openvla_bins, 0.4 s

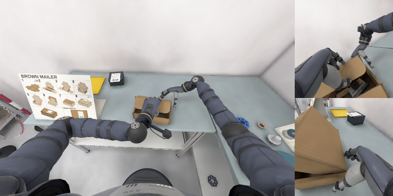R 141 26 706, -31 86 40, -78 -47 42, 91, tips 15 -6 125, 21 100 125, 4 100 125, -13 101 121, -28 100 104. L 62 45 546, 32 11 94, -21 98 -4, 27, tips 15 -18 124, 15 -77 126, 7 -44 74, -10 -40 66, -21 -39 60. Base. Head 1 49. Camera 1467, 0 -65 -76

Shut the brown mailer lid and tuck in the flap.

128 128 128 128 128 128 241 128 128 128 128 128 128 128 128 128 128 128 128 128 128 128 129 122 129 118 121 131 93 129 132 128 128 125 128 128 128 128 128 128 128 128 128 128 128 128 128 128 128
